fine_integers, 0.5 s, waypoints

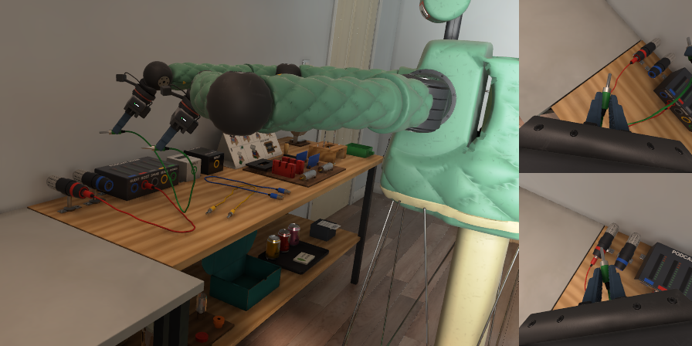R 941 363 272, 45 34 -82, 61 -79 0, 13. L 718 428 273, 47 32 -82, 57 -82 1, 13. Camera -133 1513 607, 43 -86 -28, -88 -46 9
94072,36262,27192,-26837,-9092,-8388,1312,71776,42827,27287,-27167,-8522,-8521,1310

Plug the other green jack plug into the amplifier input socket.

94248,36283,28562,-27140,-8540,-8465,14,71757,42875,28586,-27422,-7911,-8514,45
